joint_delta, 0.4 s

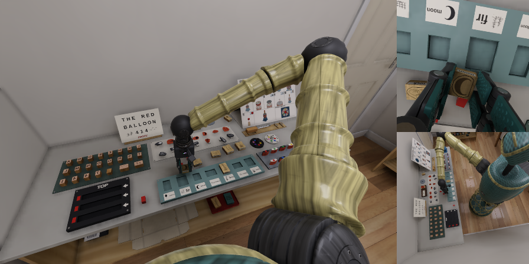R joints 132 62 30 132 89 61 -91, 533 -325 63, 2 0 -100, 48 88 1, 31. Torso joints 627. Base. Head -40 40. Camera 116 -55 681, 59 -49 -65, -64 -77 0

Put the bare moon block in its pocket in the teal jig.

R555577444549461545419491 B500500500
